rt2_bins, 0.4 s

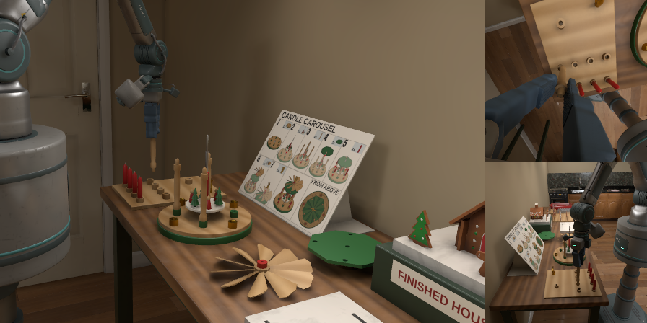R 538 214 169, 1 0 -100, -68 -73 -1, 16. Base. Camera -234 -1080 481, 64 72 -25, 75 -66 5

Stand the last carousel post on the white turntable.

0 139 63 140 126 116 113 229 128 128 128
